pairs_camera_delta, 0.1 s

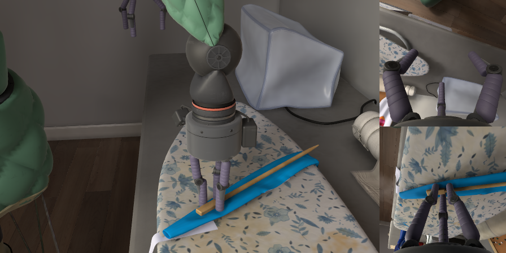R 38 116 651, 2 90 43, 43 -39 81, 19. L -126 -243 1034, 2 90 43, -75 -27 60, 102. Camera 504, -2 -90 -43

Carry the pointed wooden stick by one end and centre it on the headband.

R: position x=+0 y=+4 z=+2 rotation rx=+0.0 ry=+0.0 rz=-0.1 grip=-19
